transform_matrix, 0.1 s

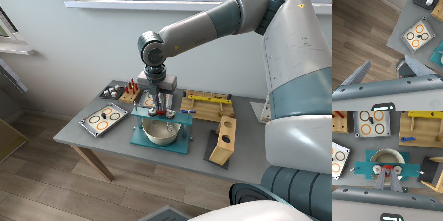R 510 -158 201, 13 -11 -98, -64 -77 0, 16. L 678 387 312, 0 0 -100, 0 -100 0, 128. Base. Head -22 44. Camera 132 -30 568, 66 -27 -70, -37 -93 0
right matrix: 0.756 -0.641 0.133 0.510 -0.631 -0.767 -0.115 -0.158 0.176 0.003 -0.984 0.201; gripper: 0.016
left matrix: 1.000 0.001 -0.002 0.678 0.001 -1.000 0.000 0.387 -0.002 0.000 -1.000 0.312; gripper: 0.128
base: 0.000 0.000 0.000
head: -0.384 0.767

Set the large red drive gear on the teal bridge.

right matrix: 0.756 -0.641 0.133 0.511 -0.631 -0.767 -0.114 -0.159 0.176 0.002 -0.984 0.200; gripper: 0.007
left matrix: 1.000 0.001 -0.002 0.679 0.001 -1.000 0.000 0.388 -0.002 0.000 -1.000 0.311
head: -0.381 0.767
